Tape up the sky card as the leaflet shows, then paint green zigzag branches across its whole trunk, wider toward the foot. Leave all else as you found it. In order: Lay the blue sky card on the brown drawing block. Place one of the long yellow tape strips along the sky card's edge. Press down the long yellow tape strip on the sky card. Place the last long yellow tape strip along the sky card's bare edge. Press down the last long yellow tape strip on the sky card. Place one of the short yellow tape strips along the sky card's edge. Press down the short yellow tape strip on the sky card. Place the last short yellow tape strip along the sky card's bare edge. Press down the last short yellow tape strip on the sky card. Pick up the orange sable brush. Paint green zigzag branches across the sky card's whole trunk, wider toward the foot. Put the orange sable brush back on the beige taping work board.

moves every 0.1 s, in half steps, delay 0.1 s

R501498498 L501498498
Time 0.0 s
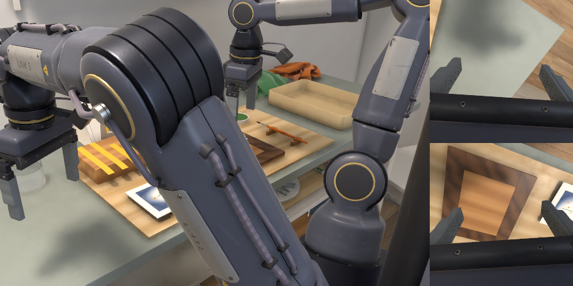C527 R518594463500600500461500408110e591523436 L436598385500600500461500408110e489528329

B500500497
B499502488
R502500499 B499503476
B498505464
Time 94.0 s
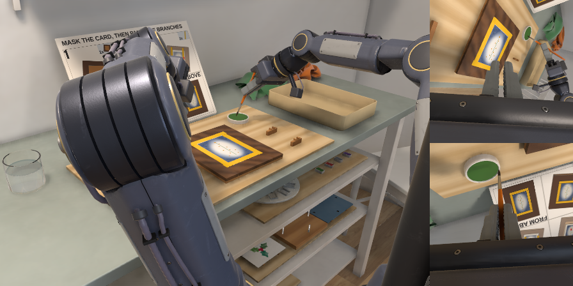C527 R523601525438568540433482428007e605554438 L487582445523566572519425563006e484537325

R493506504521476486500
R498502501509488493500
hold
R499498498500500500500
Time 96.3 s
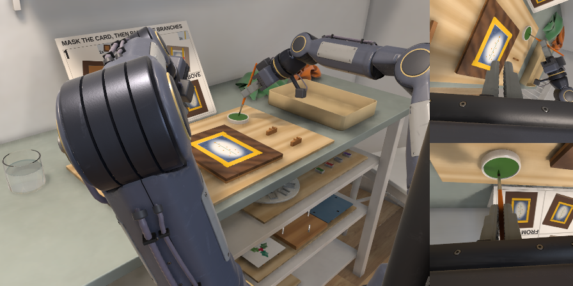C527 R524605530438568539447501415007e605559443 L487582445523566572519425563006e484537325

R496500493
R511500516
R519500530
R518502526
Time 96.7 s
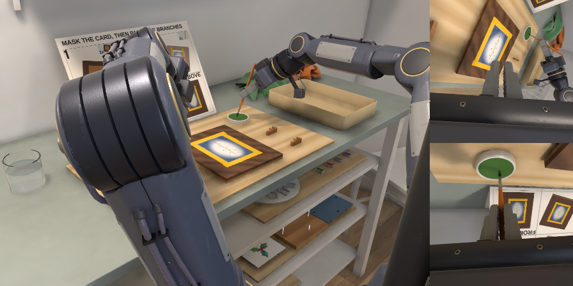C527 R524605529437568538448500415007e605558442 L487582445523566572519425563006e484537325

R502502501
R490502478
R480502466
R483502470
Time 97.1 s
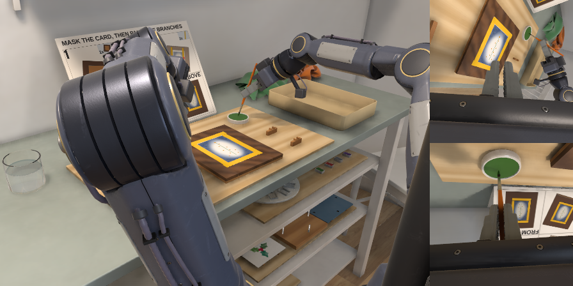C527 R524605530438568540447501415007e605559443 L487582445523566572519425563006e484537325

R495500491
R511500518
R519500530
R518500526
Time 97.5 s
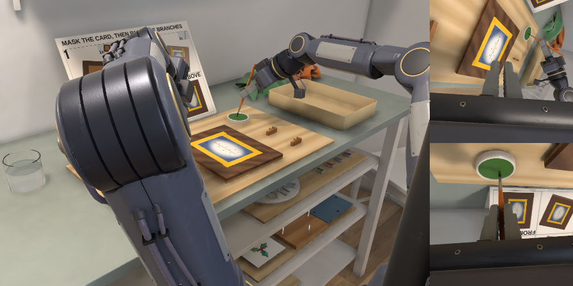C527 R524605529437568537448499414007e605558442 L487582445523566572519425563006e484537325

R502500501
R488500479
R480500466
R479500464
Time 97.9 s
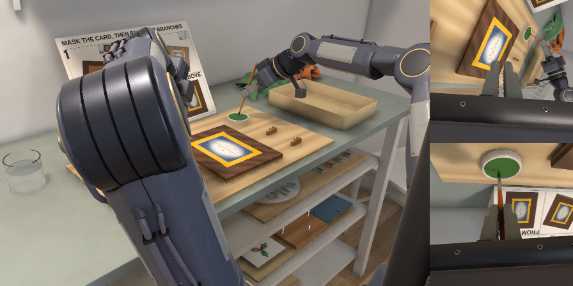C527 R524605530438568539447501415007e605559443 L487582445523566572519425563006e484537325

R487500475
hold
hold
hold
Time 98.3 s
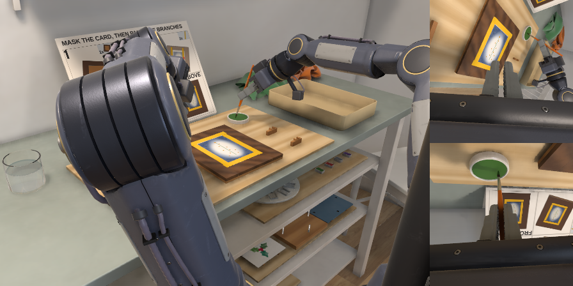C527 R522605526438568539448501415007e605557441 L487582445523566572519425563006e484537325

R497484488
R491468476
R480456445
R471462415
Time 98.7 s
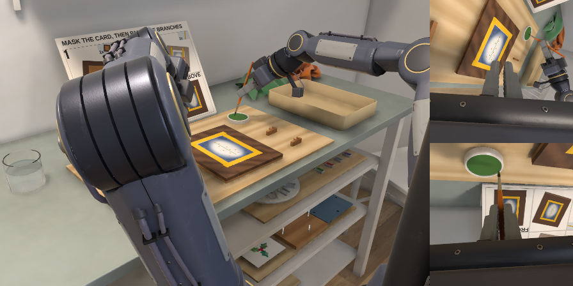C527 R520601523438568538448500415007e605555439 L487582445523566572519425563006e484537325

R467474393
R466490389
R463500386
R465506391
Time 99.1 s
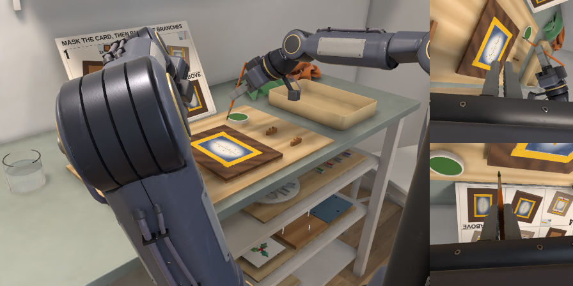C527 R514597502438568539448500415007e606546427 L487582445523566572519425563006e484537325

R472514410
R482522437
R488524460
R493518475
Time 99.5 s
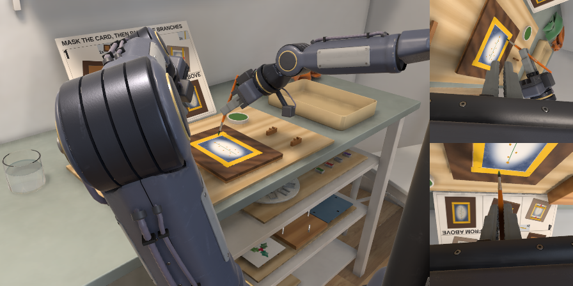C527 R508601486438568538448500415007e606541419 L487582445523566572519425563006e484537325

hold
hold
hold
hold
R499500498
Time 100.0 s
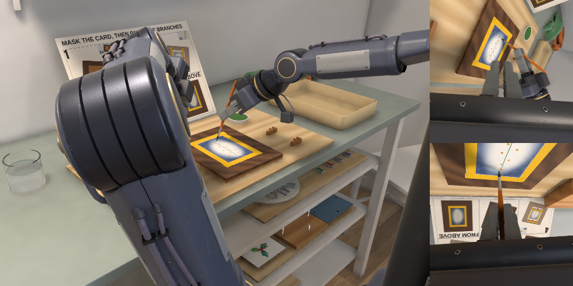C527 R508603484438568538448500415007e606541418 L487582445523566572519425563006e484537325

R501502498
R504504499
R506504500
R504504499
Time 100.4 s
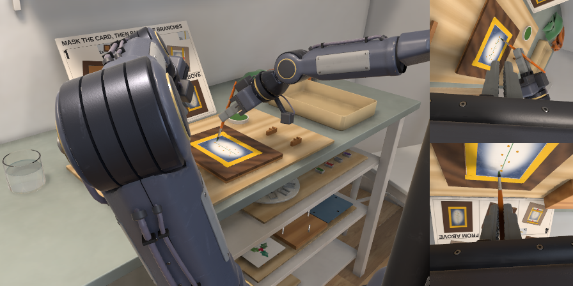C527 R508603484438568538448500415007e606541418 L487582445523566572519425563006e484537325

hold
R501502498
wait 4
R500504494
R496504487
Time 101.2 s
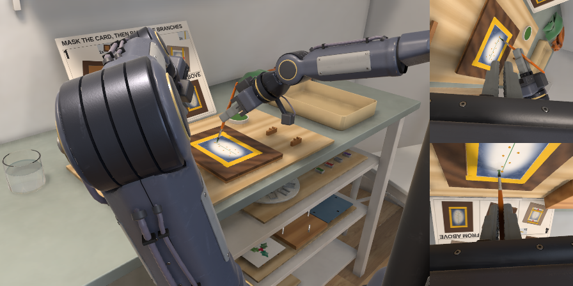C527 R508604484437568539448500415007e606541418 L487582445523566572519425563006e484537325

R493504477
R492504473
R498504480
R508504491
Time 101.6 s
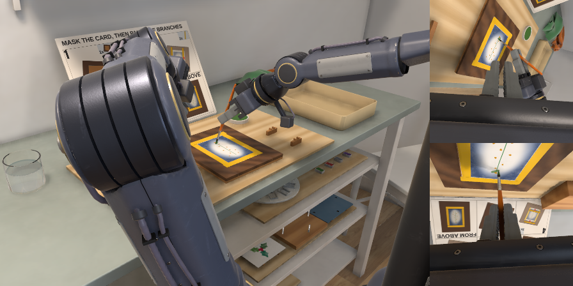C527 R507604480438568539448501415007e606540416 L487582445523566572519425563006e484537325

R516504499
R522504504
R525504507
R525504507
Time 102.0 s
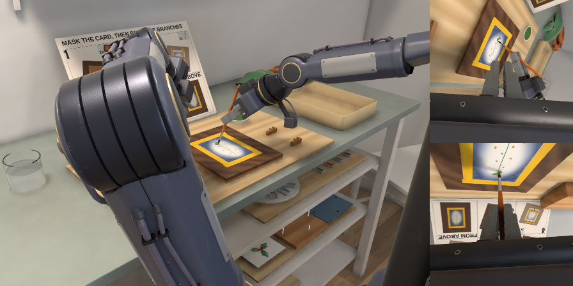C527 R510604480437567538448500415007e608540416 L487582445523566572519425563006e484537325

R516504499
R505504490
R495504481
R488504474
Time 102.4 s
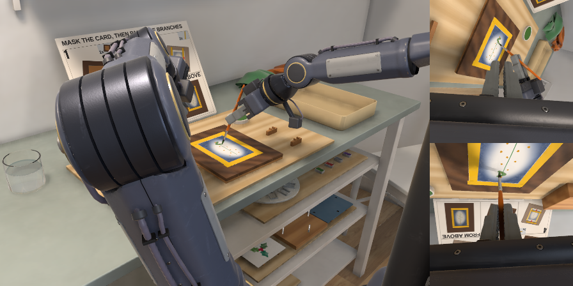C527 R512604481437567539447501415007e610540415 L487582445523566572519425563006e484537325

R486504473
R487504475
R492504479
R504504491
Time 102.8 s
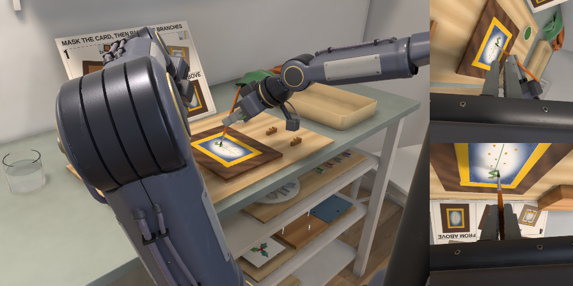C527 R510604476438568539447501415007e609539413 L487582445523566572519425563006e484537325

R516504504
R521504507
R524504510
R526504509
